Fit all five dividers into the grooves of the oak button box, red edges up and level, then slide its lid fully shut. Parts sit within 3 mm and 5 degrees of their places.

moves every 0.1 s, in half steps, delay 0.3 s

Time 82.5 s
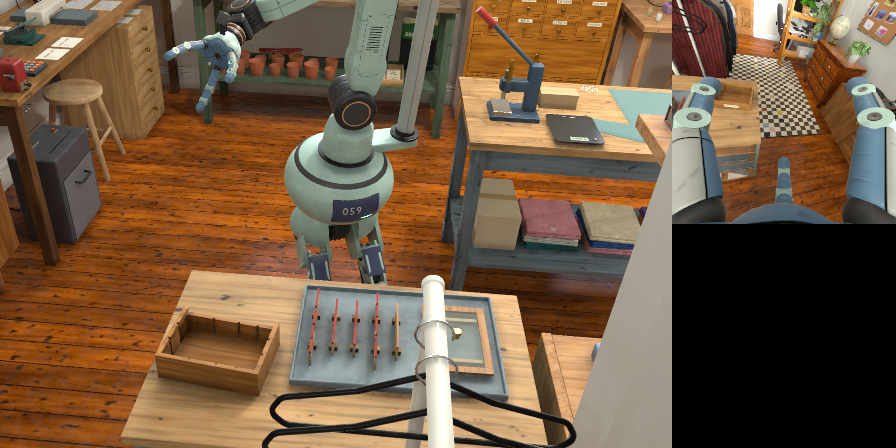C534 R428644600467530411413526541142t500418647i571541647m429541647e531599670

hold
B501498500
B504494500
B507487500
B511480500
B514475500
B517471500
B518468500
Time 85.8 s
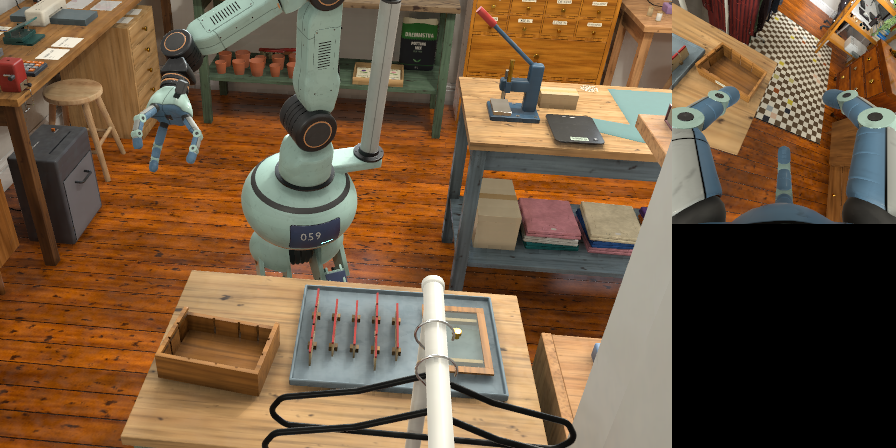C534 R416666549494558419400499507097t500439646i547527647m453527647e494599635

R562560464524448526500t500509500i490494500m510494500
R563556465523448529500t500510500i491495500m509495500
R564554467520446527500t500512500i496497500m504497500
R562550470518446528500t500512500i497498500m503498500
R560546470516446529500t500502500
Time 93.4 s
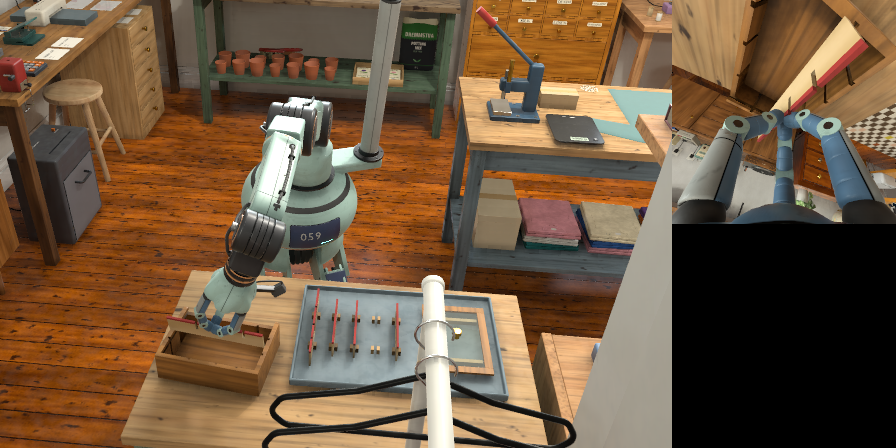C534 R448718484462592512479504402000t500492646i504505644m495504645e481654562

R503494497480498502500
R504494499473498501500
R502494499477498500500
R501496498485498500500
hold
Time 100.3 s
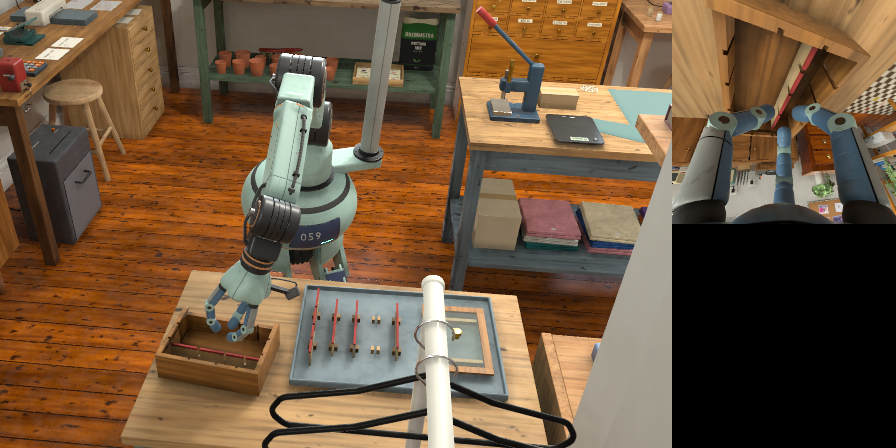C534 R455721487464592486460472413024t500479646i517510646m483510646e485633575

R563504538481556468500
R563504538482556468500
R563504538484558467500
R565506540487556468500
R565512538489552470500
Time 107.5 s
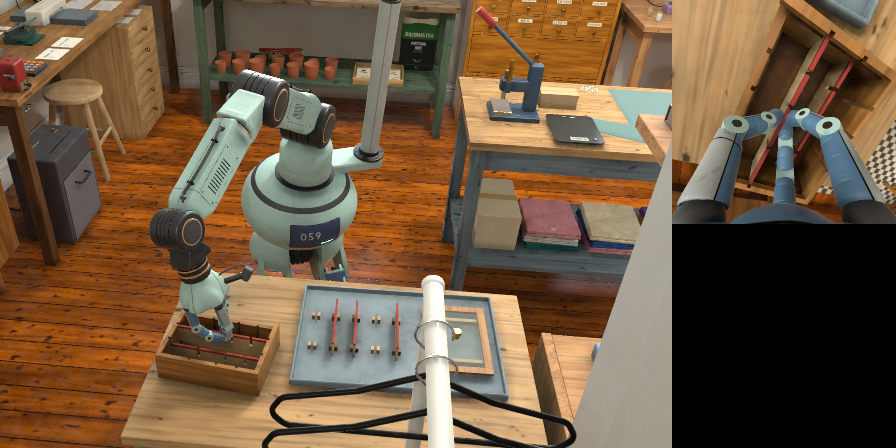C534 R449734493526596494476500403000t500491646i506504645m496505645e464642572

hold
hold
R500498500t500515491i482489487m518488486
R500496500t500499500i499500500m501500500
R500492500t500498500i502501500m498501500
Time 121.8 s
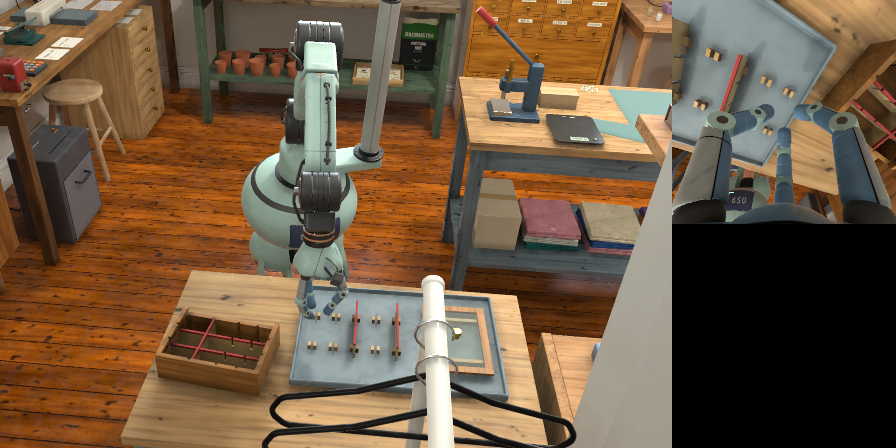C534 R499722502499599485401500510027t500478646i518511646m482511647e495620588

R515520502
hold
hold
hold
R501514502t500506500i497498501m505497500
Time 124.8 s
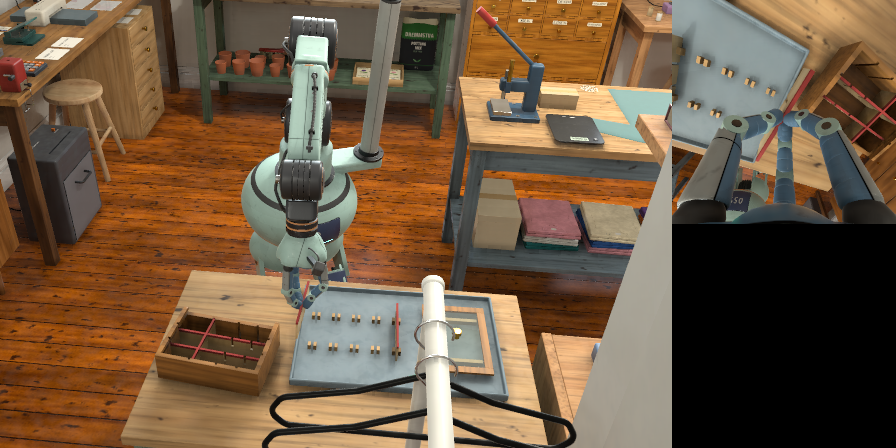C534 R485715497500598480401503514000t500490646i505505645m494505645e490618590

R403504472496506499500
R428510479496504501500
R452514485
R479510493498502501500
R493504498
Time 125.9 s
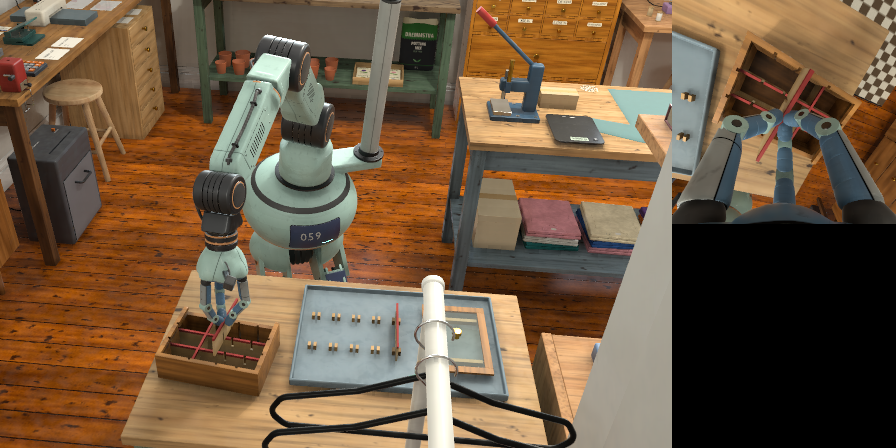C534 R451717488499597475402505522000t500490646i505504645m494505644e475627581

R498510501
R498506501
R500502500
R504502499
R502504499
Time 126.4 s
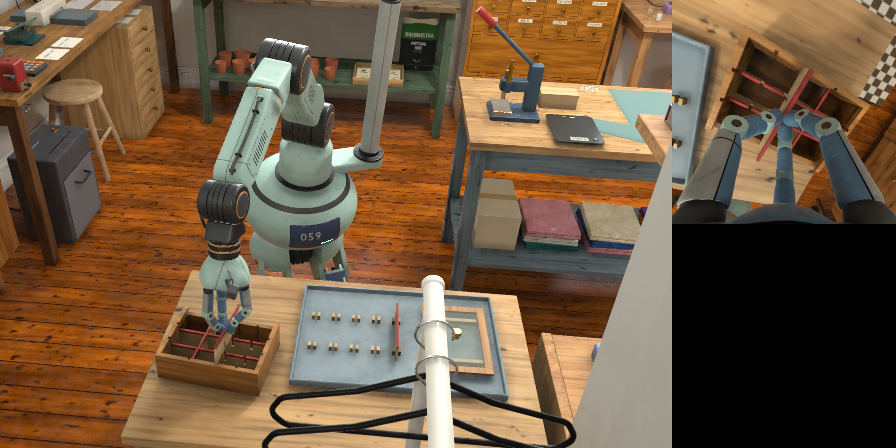C534 R452722488498597475402503522000t500490646i505504645m494505644e476628580

R500506500
Rt499520488i482483484
hold
hold
R500502500504500499500
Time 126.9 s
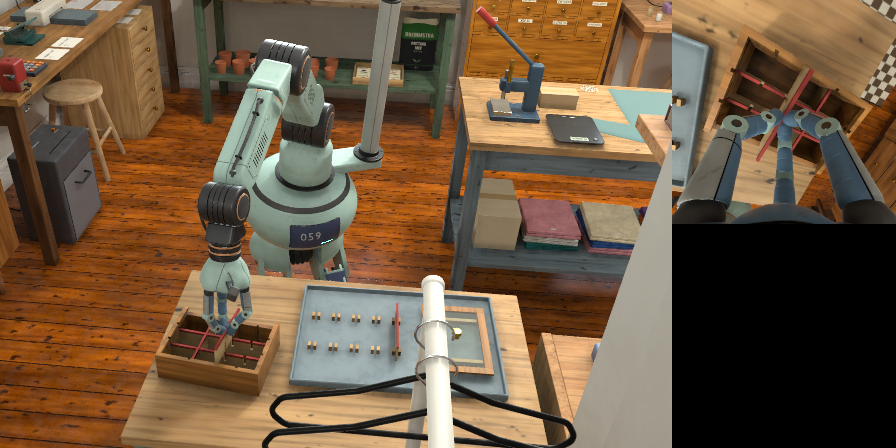C534 R452724487498597475402503522000t500490646i505504645m494505644e476628580

R499506498508500498500
R498510494510500499500
R498510494510500499500
R500510494510500497500
R499512498t499520488i483482484
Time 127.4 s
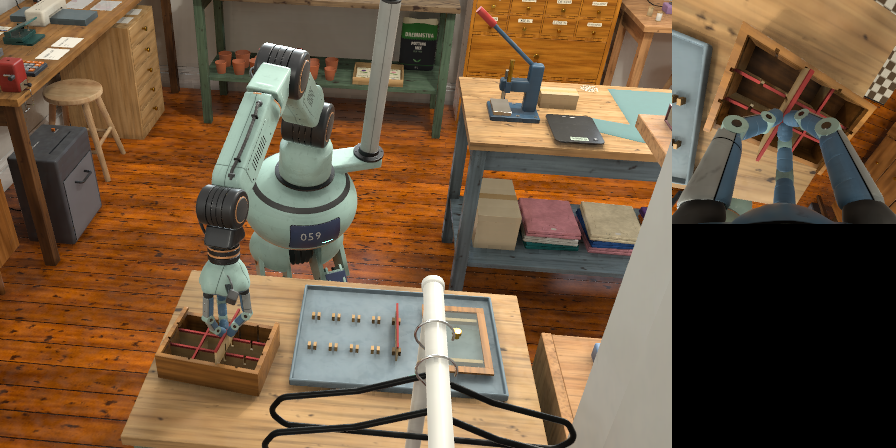C534 R452724487499598479402503522000t500490646i505504646m494505644e475630578

R500512500502500499500
R500512500t499520488
R500510500t499520488
R500510500t499520488
R500510500t499520488
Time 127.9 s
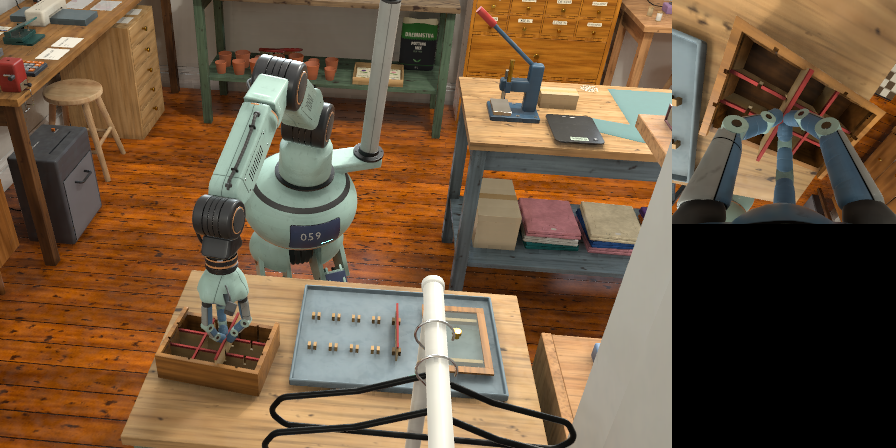C534 R452728487500599484403503522000t500490646i505504646m495505644e474634575

R502512499t499520487
R500512500t499520487
R500510500t499520487
R500510500t499520488i484482484
R500510500t499520488
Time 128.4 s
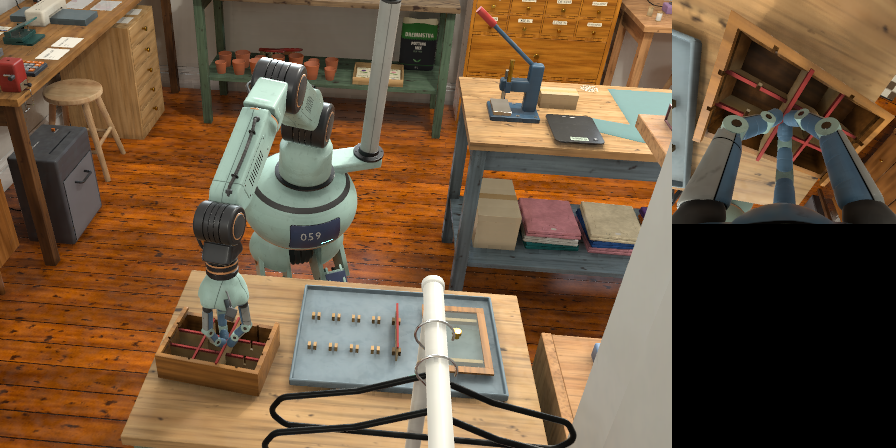C534 R452731487500599485403503522000t500490646i505504646m495505644e474636574

R500512500t498520487
R500512500t498520487
R500508500t498520487
R502504499t498520488
Rt498520488
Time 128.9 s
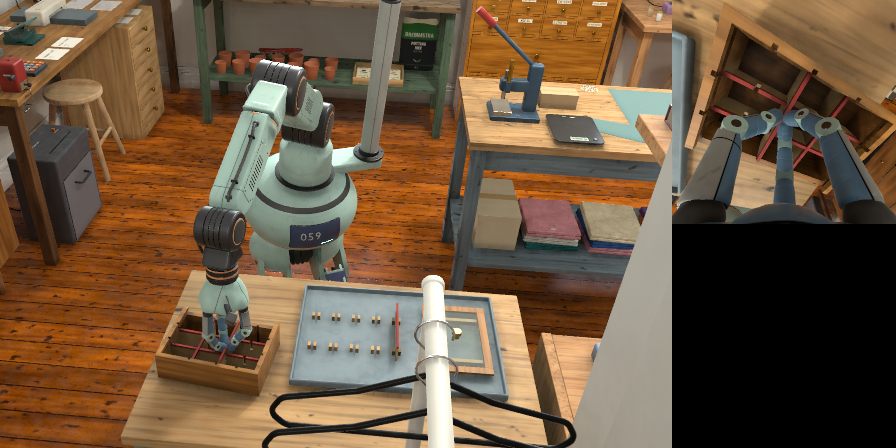C534 R452734487500599484403503522000t500490646i505504645m495505644e474637573

R500502500t498520488i484481485
Rt498520488
Rt499515492i487488490m514491490
R500500500t500504498i496496498m504497498
R499496498t500499500i501501500m499501500
R499490498t500497500i503502500m497502500
R500482500t500495499i506503499m496502499
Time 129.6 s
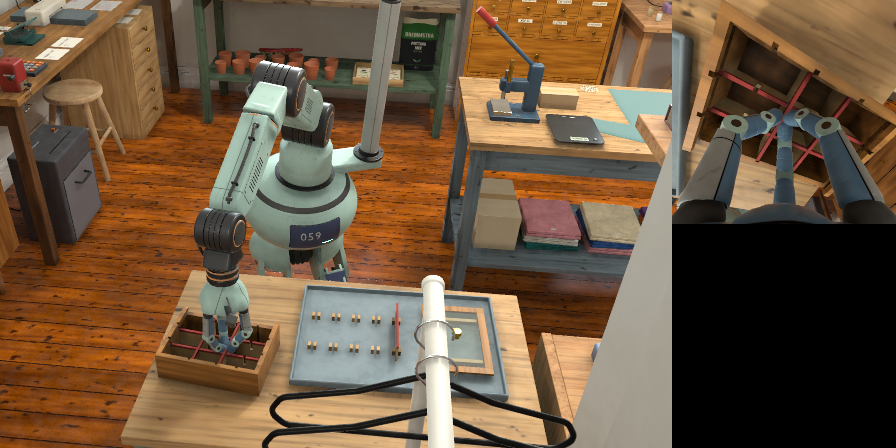C534 R452734487500599484403503522000t500490646i506504646m495504644e474637573

R500464500t500490500i510505500m491504501
R509450502t500492500i510505500m491504501
R540448509500498500500i507503501m492503502
R576456518500496500500t500499500
R600474522501494502500
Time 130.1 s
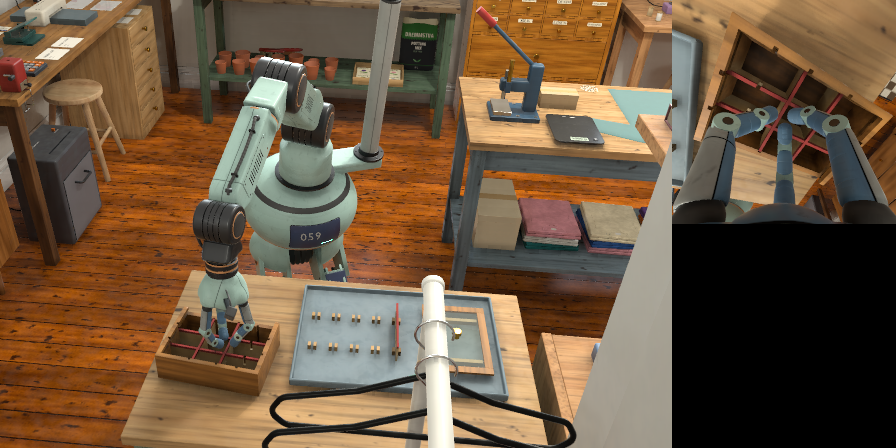C534 R452728486500599484403503522016t500481646i513508646m488508645e474635574

R609494525501494502500
R611502527501494502500i501500500
R613502526500494500500
R611502527502494499500
R612502527502494501500
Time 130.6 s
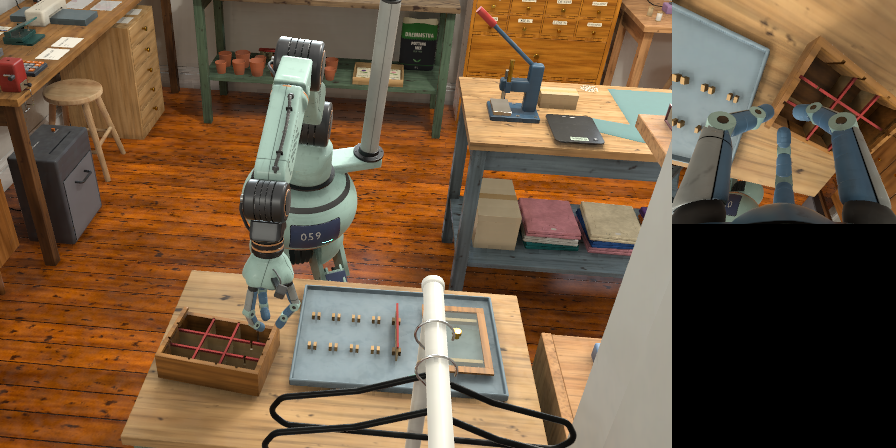C534 R476721492499599484402502518025t500478646i518510646m482510646e484626581

R613502526501494502500
R612502527500494500500
R612502527502494499500
R609504525500494500500
R605510524500494500500
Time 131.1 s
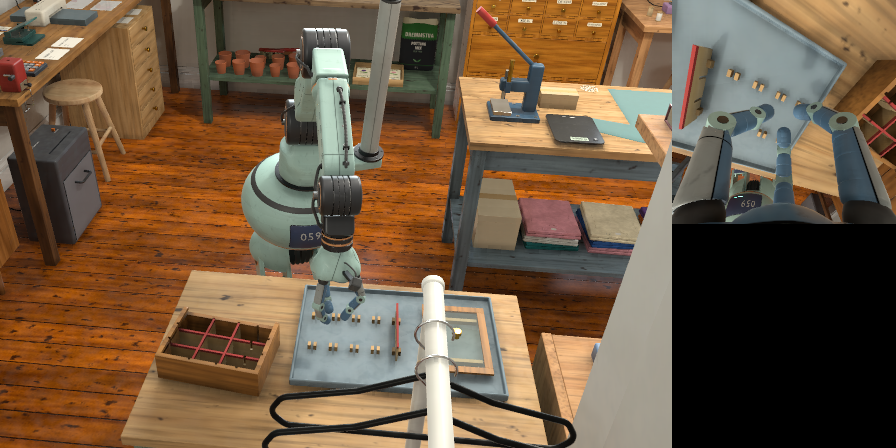C534 R507722498498599484401500512026t500478646i518510646m482510646e497622586

R589516520500494500500
R562526514
R536530509
R514518504
hold
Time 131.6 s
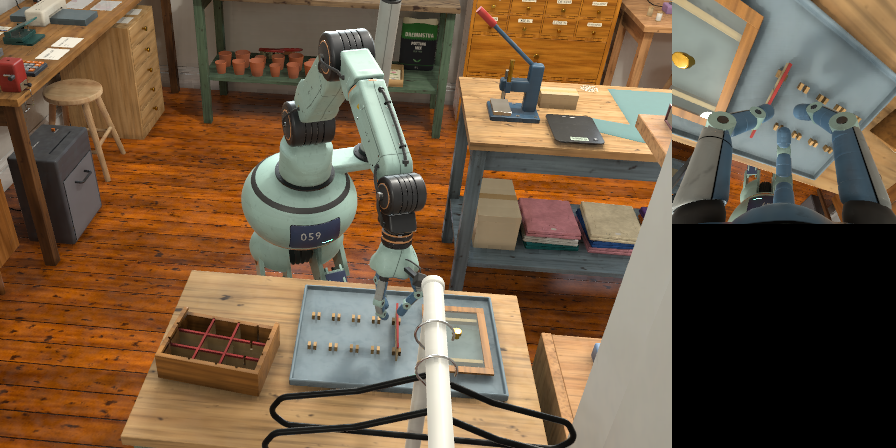C534 R535724504498599484400499507026t500478646i518510646m482510646e508623587

hold
R498502499t500501500i499500500m501500500
R497516497t500505500i496498500m504498500
R496530495
R498530494t500504500i496498500m504498500
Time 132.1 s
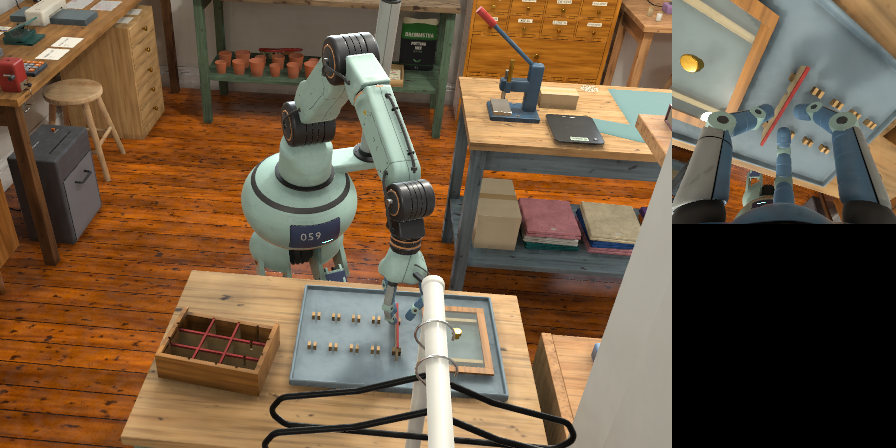C534 R537728505499599484400500507026t500478646i518510646m482510646e510625586

R499522498t500505500i496498500m504498500
R500514500i496498500m504498500
R500506500t500505500i496498500m504497500
R500502500t500505500i496497500m504497500
Rt500505500i496497500m504497500
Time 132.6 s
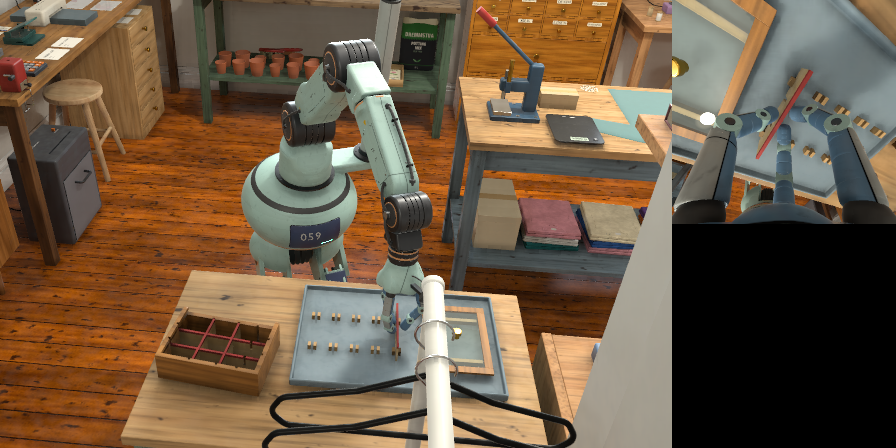C534 R537734504499599485400500507014t500485646i513508647m487508647e511627584

Rt500499500i496497500m500500499
Ri495497499
Ri494496499m499500499
Rt500506498i495496497m505497498
R500498500t500514494i487492491m515491492
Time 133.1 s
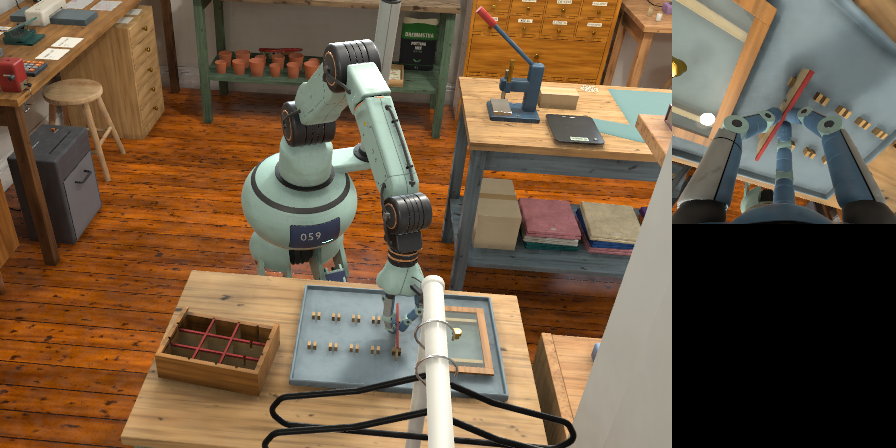C534 R537734504499599484400500507006t500488647i509506647m491506647e511628584

R500486500t500521488i480487483m522487484
R500466500t500521487i478486481m523486482
R500442500
R494424500t500520488m521487483
R464428490500502500500i478486482
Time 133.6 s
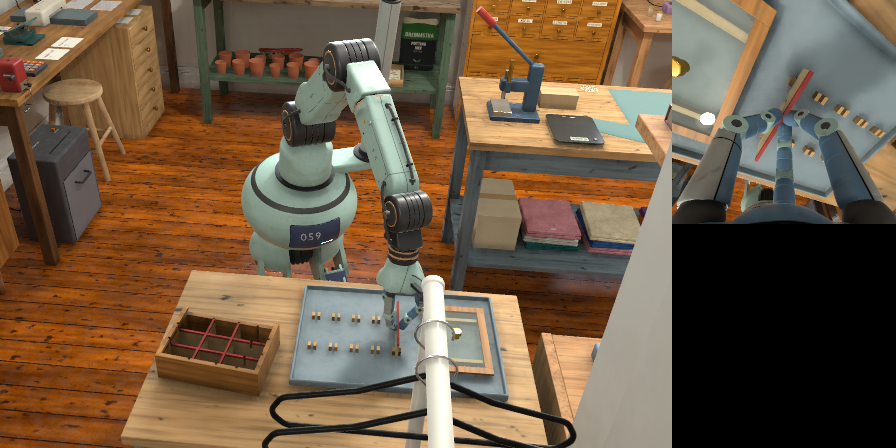C534 R537732504499599484400500507000t500490646i505504646m494504645e511627584

R428444479498506499500
R401470472498506499500
R390490471496506499500
R387500470496506501500
R385500470496506501500
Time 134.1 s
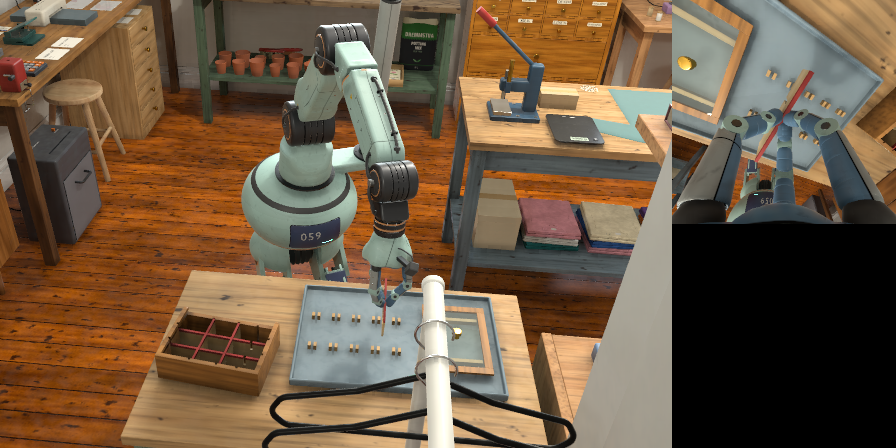C534 R526715501499599483400501509000t500490646i505504646m494504645e506621589

R385500470494506500500
R387500470494506500500
R387502470496508501500
R385502470496508501500
R394502472494504500500
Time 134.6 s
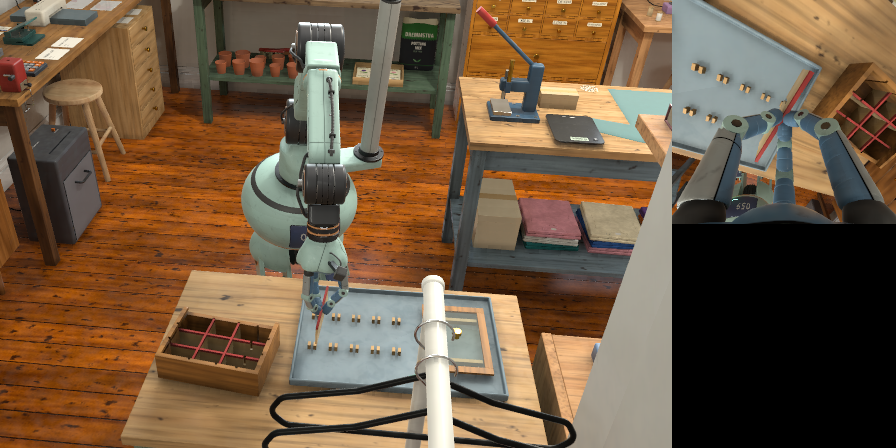C534 R495715494499598479401502515000t500490646i505504646m494504645e494620588

R406504475496504501500
R428508481496504501500
R452514486
R477508494
hold
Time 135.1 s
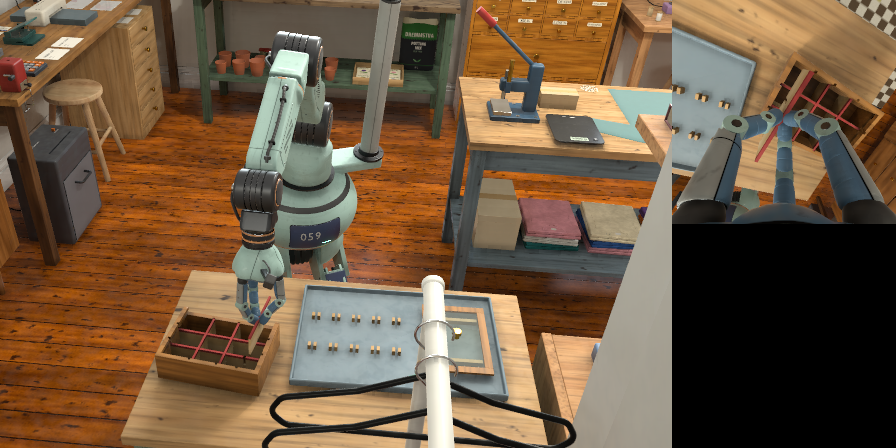C534 R466716486498597476402503520000t500490646i505504646m494504645e483624583

R500500500
hold
R500502500
R502514499
R502526499
R502526499
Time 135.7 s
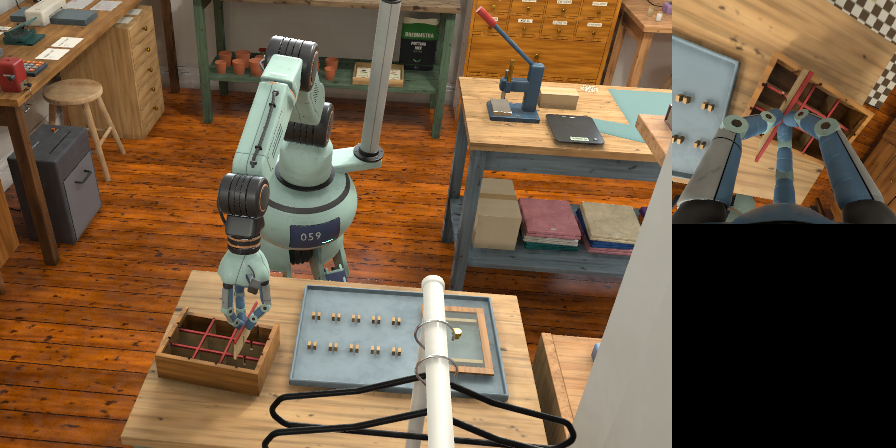C534 R461717485498597475402503520000t500490646i505504646m494504645e480626581

R500518500
R498510501
hold
R502502499
R504504499m521487484
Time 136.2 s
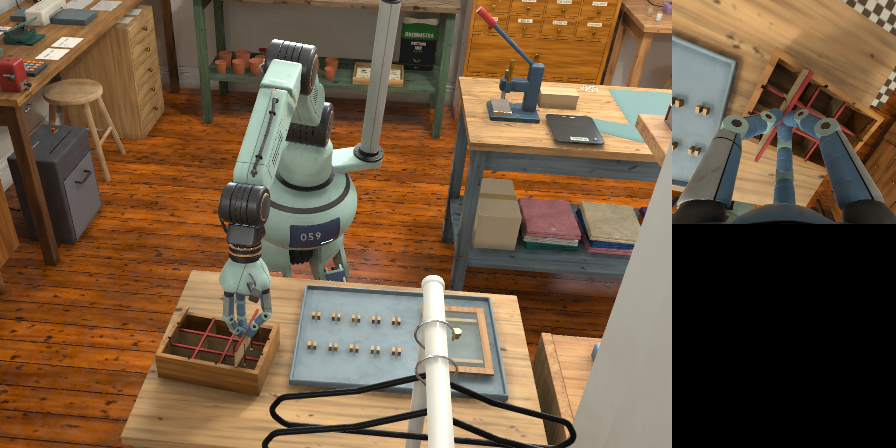C534 R462722485497597475402503520000t500490646i505504646m494504645e480628579

R502504499
R498504501
R498504501
hold
hold
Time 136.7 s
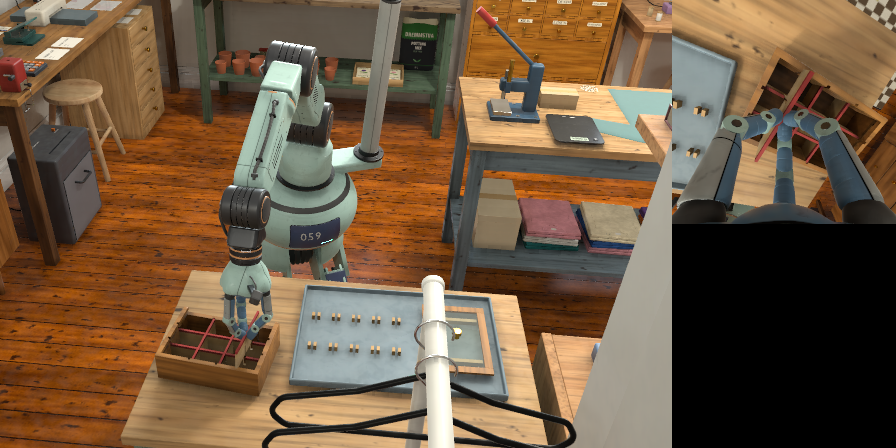C534 R462723485497597475402503520000t500490646i505504646m494504645e480628579

hold
R500502500504500499500
R499506498508500498500
R499510496510500497500
R498510494510500497500
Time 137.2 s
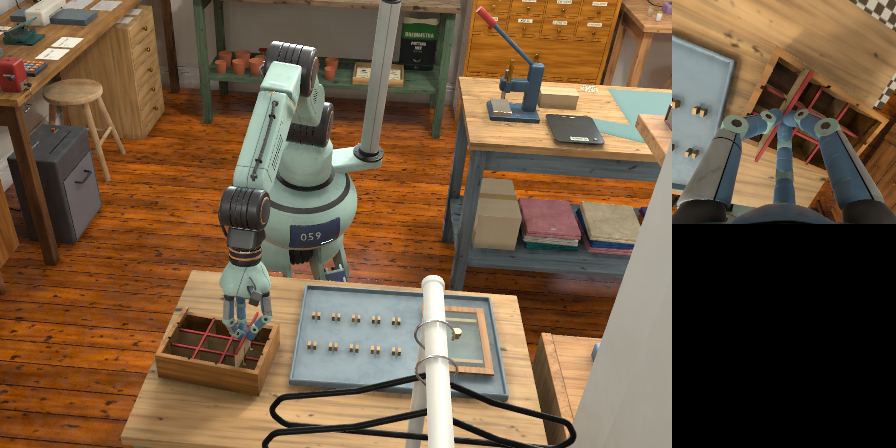C534 R462724485498597475402503520000t500490646i505504646m494504645e480629579

R498510494510500497500
R499510496508500498500
R499510498
R500512500
R500512500
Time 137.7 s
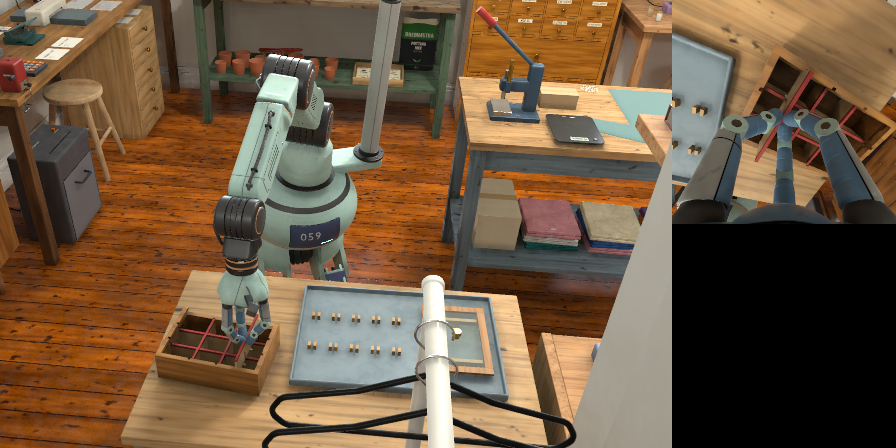C534 R461726484500599484402503521000t500490646i505504646m494504645e478634575

R500510500
R500510500
R500510500
R500512500
R500512500
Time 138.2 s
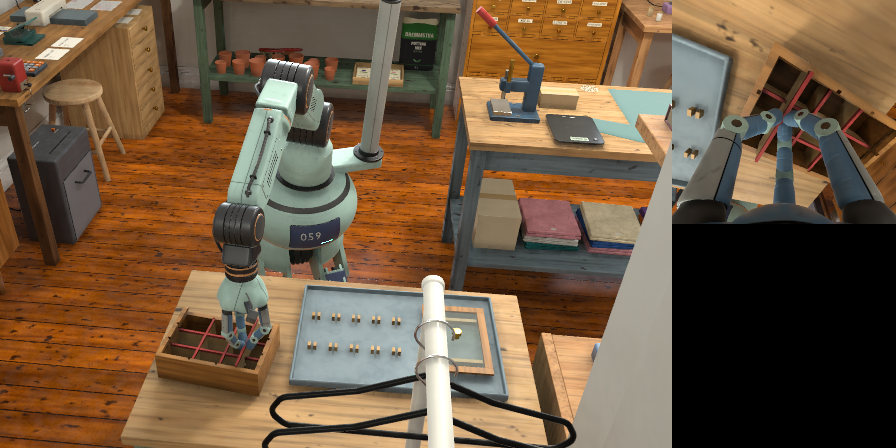C534 R461729484500599484402504521000t500490646i505504646m494504645e478636573

R500512500
R500512500
R500510500
R500510500
R500510500
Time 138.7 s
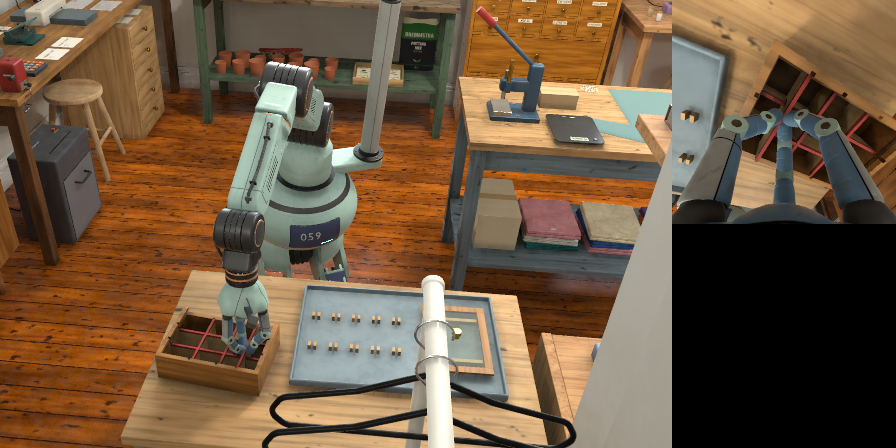C534 R461733484500599484402504521000t500490646i505504646m494504645e478637572

hold
hold
R499500498
hold
hold
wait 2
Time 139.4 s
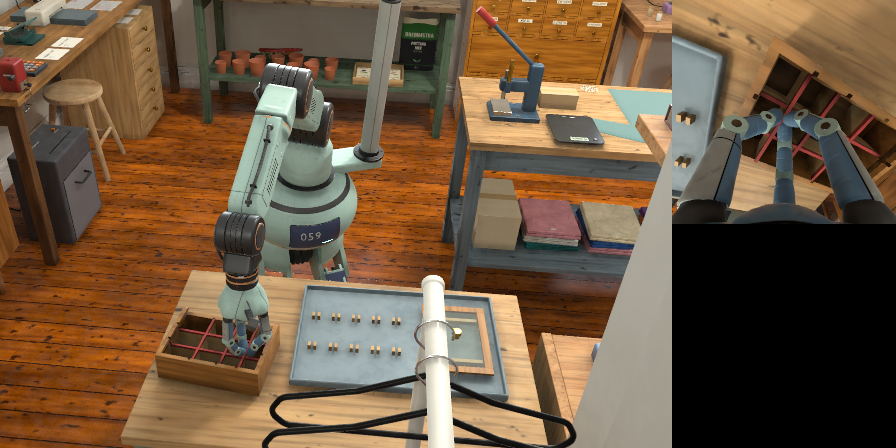C534 R461734484500599484402504521000t500490646i504504646m494504645e478638572

hold
R500500500t500512493i486491490m514492491
R500496500t500502499i497498499m503498499
R500492500t500498500i501501500m499501500
R500484500t500497500i503502500m497502500
R502464499t500493500i508505500m493504500
R509448502500498500500t500482499i517509500m485508501
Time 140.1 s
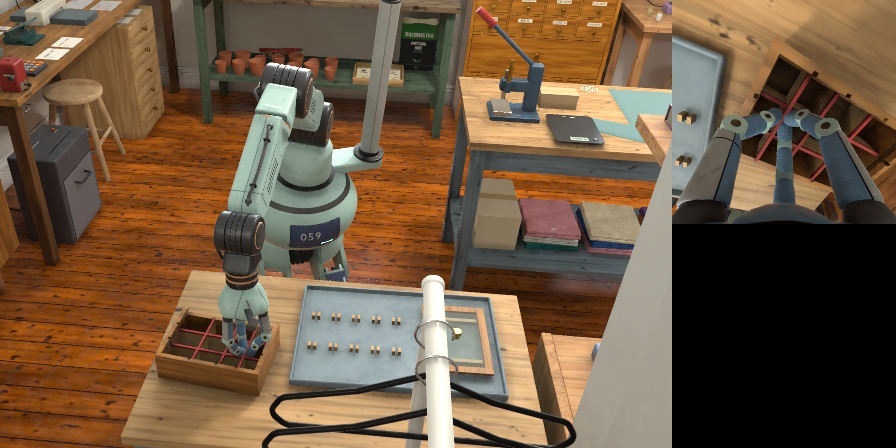C534 R461734484500599484402504521002t500489647i505505646m493505645e478637572

R544450508501488498500t500486500m486507501
R583462516503476495500i511505500m489505501
R610480521503468495500t500499500
R618498520502464493500
R618506521502460491500i501500500
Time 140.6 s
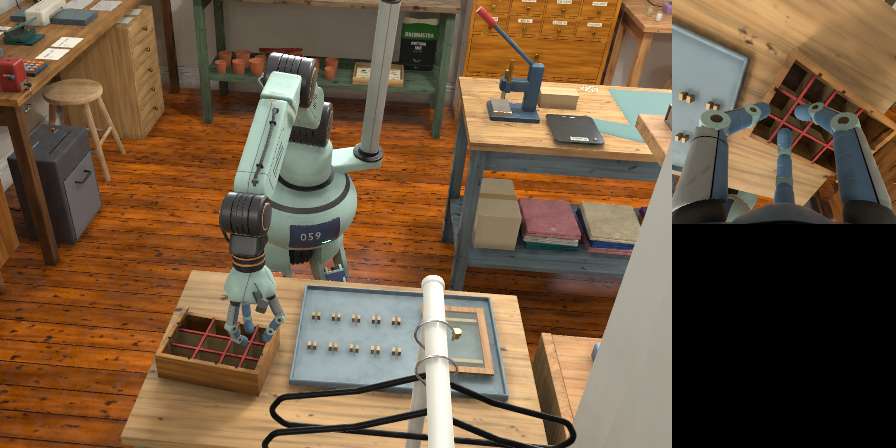C534 R468723485503599485401505514034t500472646i521513646m480512646e480633575

R618506521500458492500
R621504524499458490500
R619506524499458490500
R619506522497456490500
R621506522497456488500
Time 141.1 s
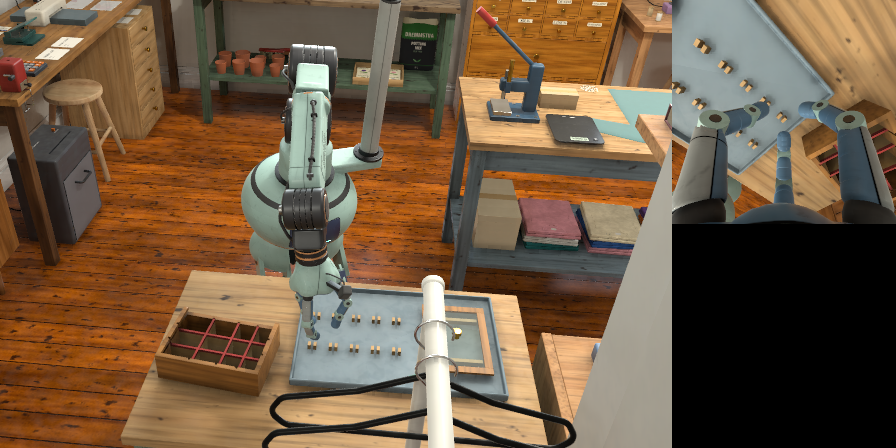C534 R501722491513598488403510478039t500472646i524514646m476514646e491629579

R618506520496458487500
R622506521494458487500
R621506522492460488500
R619506522492464488500
R612510520493468490500
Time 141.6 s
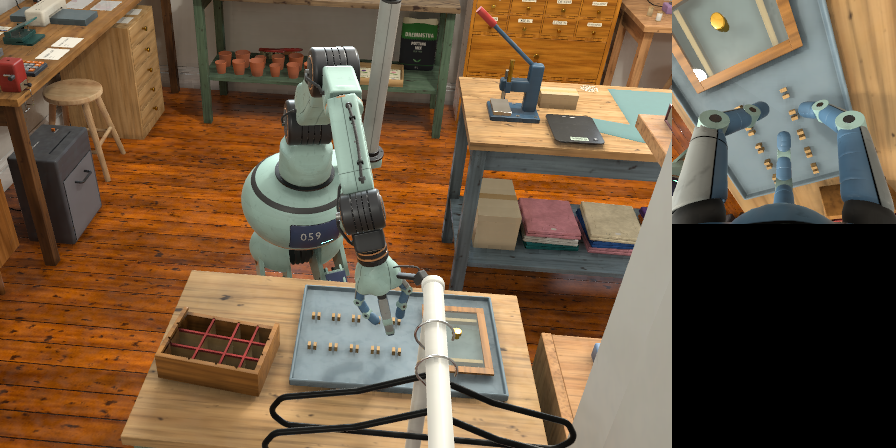C534 R535724496526596493421517441039t500472646i524514646m476514646e501629579

R599518518493474491500
R570526511496482493500
R540532507498490494500
R515520502
hold
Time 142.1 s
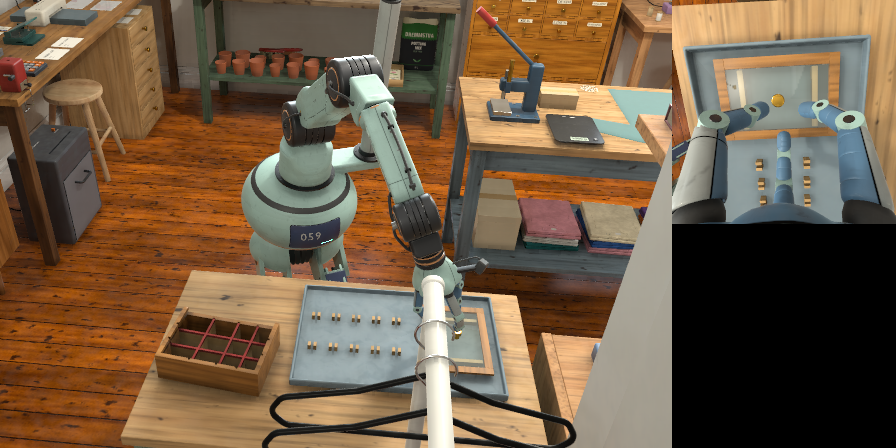C534 R565727502535593496444518419039t500472646i524514646m476514646e513634579

R500500500
hold
R499502502t500504500i496498500m504498500
R497514505500498500500
R498526507t500504500i496498500m504498500
R499528504t500504500i496498500m504498500
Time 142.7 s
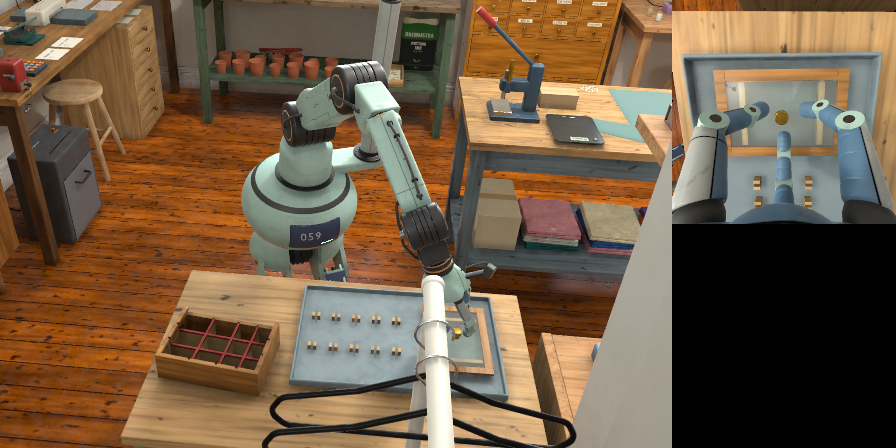C534 R568731502537593497447519417039t500472646i524514646m476514646e515637577

R501522502t500504500i496498500m504498500
R500514500t500504500i496497500m504497500
R500508500t500504500i496497500m503498500
Rt500504500i496497500m502498501
Rt500504500i496498500m498501501
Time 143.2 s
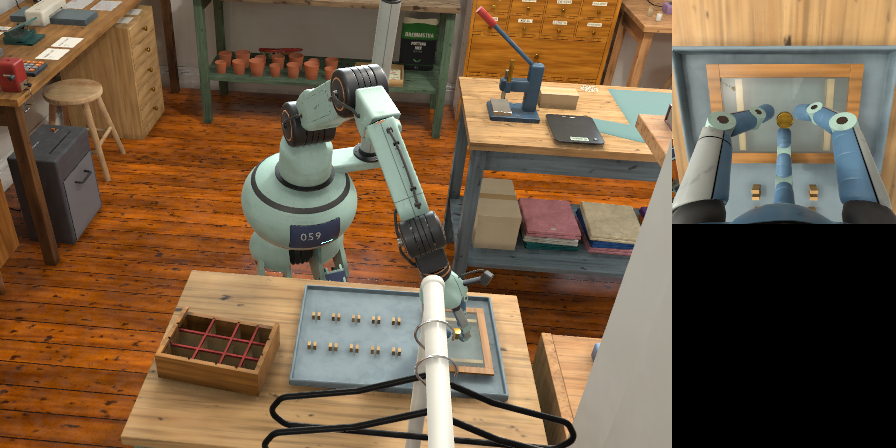C534 R568736503537593497448519417024t500479646i518511646m484510646e515638576

Rt500504500i500501500m497502501
Rt500501500i498499499m500501500
Rt500506497i489493494m509495496
R500504500t500513493i480488488m518489490
Rt500518490i476486484m523487486
Rm521488486
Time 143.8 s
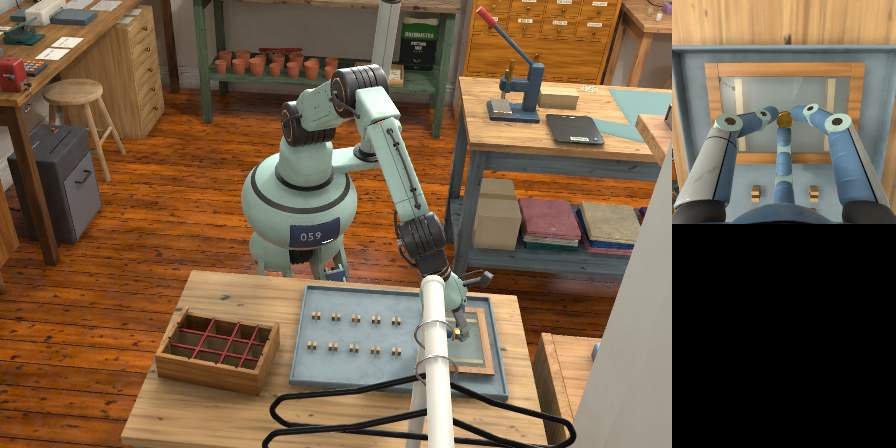C534 R568737503537593497448519417017t500484647i515509647m486508645e515638576

R500500500t500513493i480489488m517491490
R500488500t500511494i483491490m514492492
R500470500
R494444502500508500500t500512494i482490489m516492491
R481428505500518500500t500511494i483491490m515493492
R445438511500528500500t500513493i481490488m517491490
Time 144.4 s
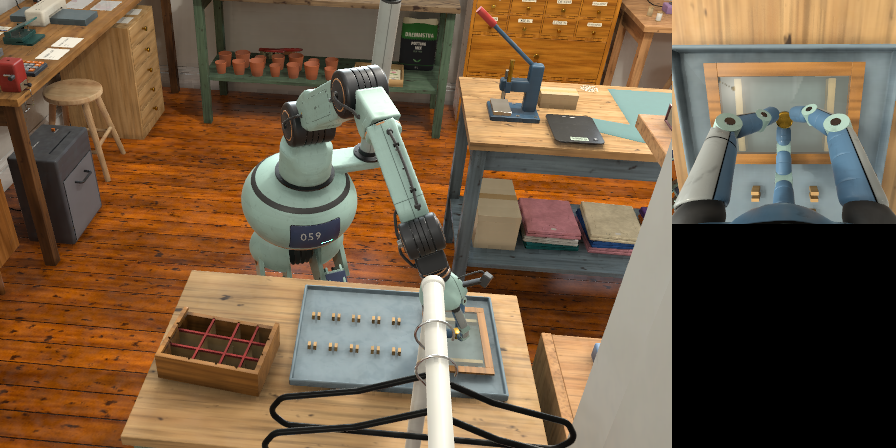C534 R568736503537593497448519417014t500485646i514508646m487507645e515638576

R412462519500536500500t500515492i479488486m519490488
R392482522500544500500t500517491i477487485m521489486
R392494522500546500500
R390498523501548502500
R392500522501550502500t500516491
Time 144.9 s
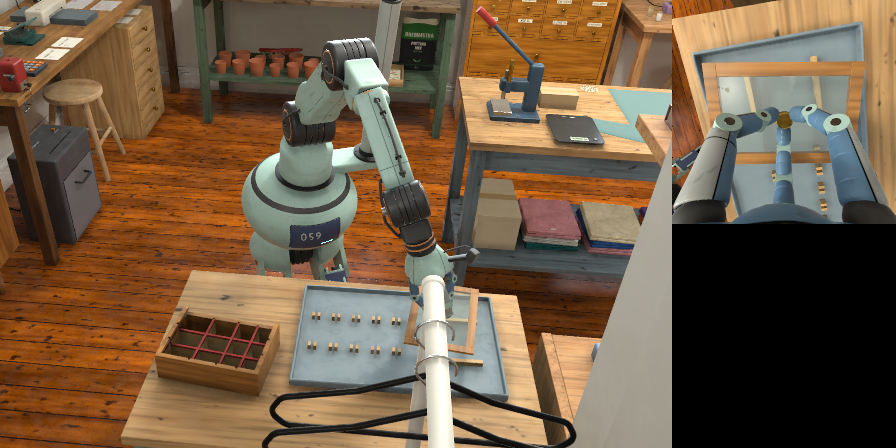C534 R556722505536593490432519429014t500485646i513508646m487507645e508625586

R396500521501550502500
R398500521501550502500
R398500521501550502500
R400498520500548500500
R397498519500550500500
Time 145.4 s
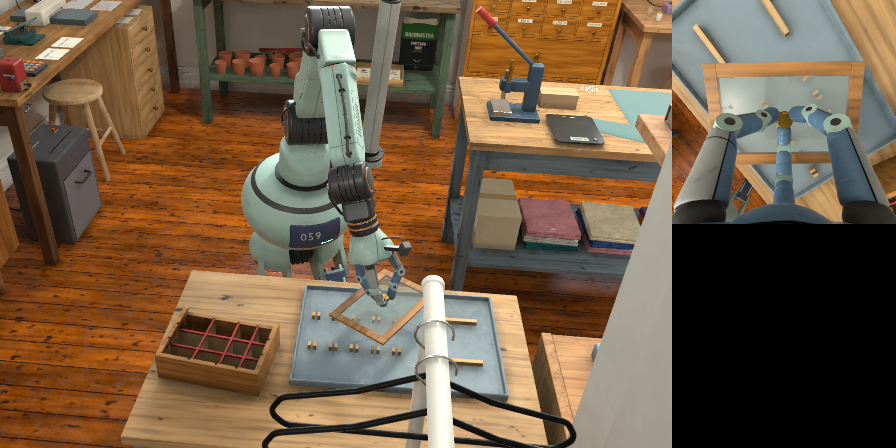C534 R527722512529592474408519467013t500485645i514508646m488507645e498613598

R397500519501550502500
R395502519501550502500
R393502520501548502500
R393504520501546502500
R390506517501546502500
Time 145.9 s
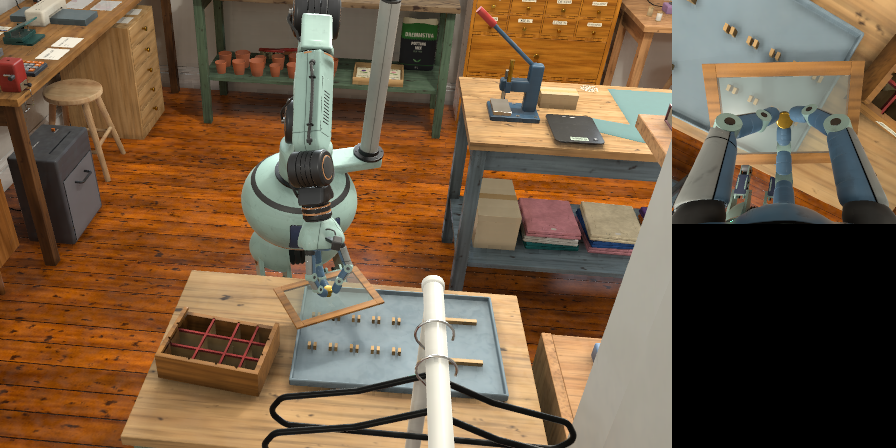C534 R498722517514592464403520512013t500486645i514508646m488507645e492608606

R396508515501540502500
R408508514501532502500
R426508511501520502500
R450506506501508502500
R473502501
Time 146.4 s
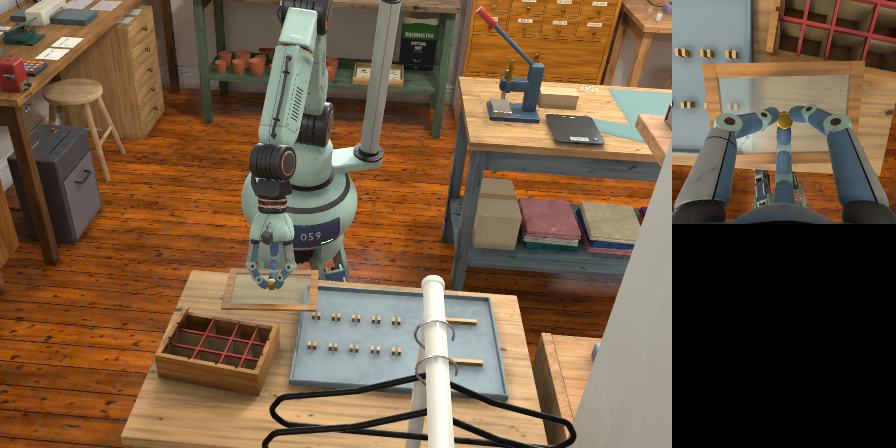C534 R469723523498592461417520552013t500486645i514508646m488507645e486606609

R492500500
hold
hold
R499508498502504501500i476488485m522489486
R501516496502506501500
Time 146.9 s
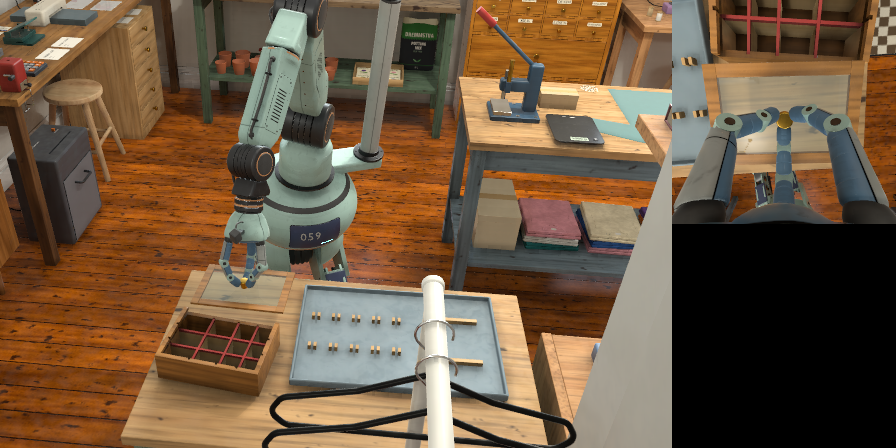C534 R457724525494592462422520559013t500486645i514508646m488507645e483607608

R500518492
R499514490
R497512490
R496510493
R495504497
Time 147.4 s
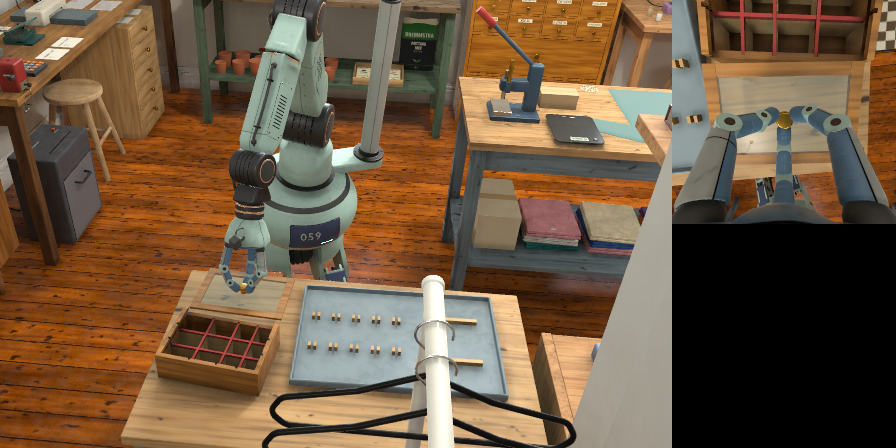C534 R457727524493593463423518561013t500486645i513508646m488507645e483608605

R494502500
R494500500
R494500500500502500500
R497500497500504500500
R500500494500506500500
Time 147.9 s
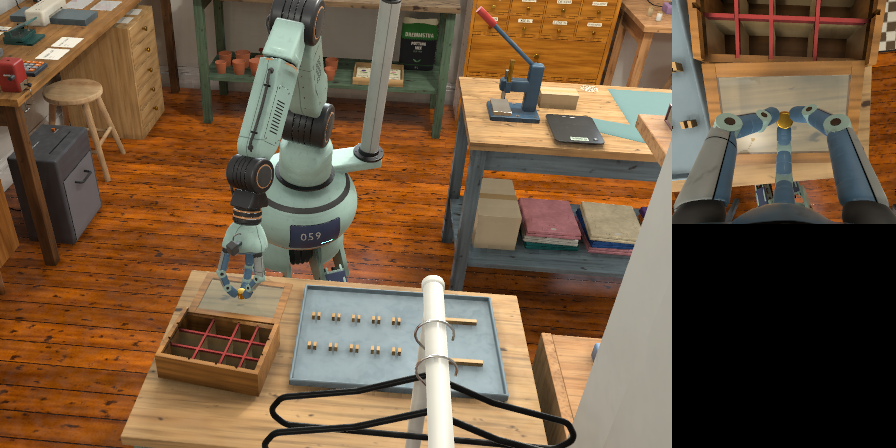C534 R455729522493593463423518561013t500486645i513508646m488507645e482609603

R502498491500506500500
R503498489500506500500
R500498485
R498498486
R498500492
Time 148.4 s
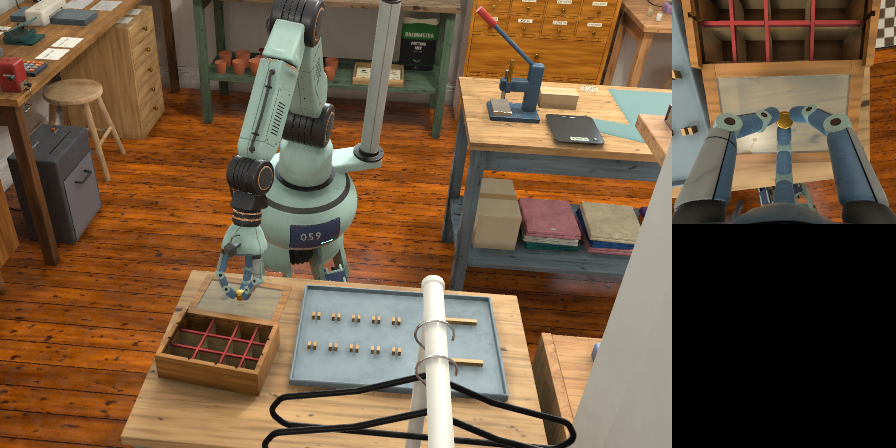C534 R455729521491593463426518565013t500486645i513508646m488507645e482610602

R499500496
hold
hold
R500500492502500499500
R498500480504500501500
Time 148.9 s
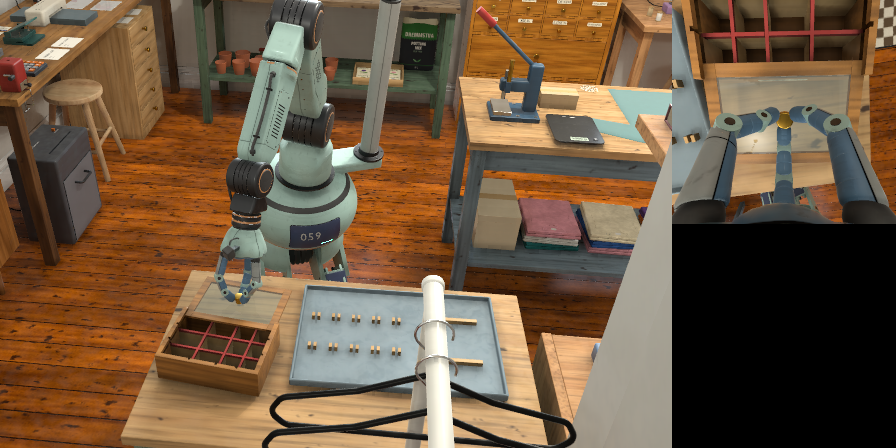C534 R455729518491593464427518565013t500486645i513508646m488507645e482611600

R495500466
R492498457
R490500451
R489500445
R487500441
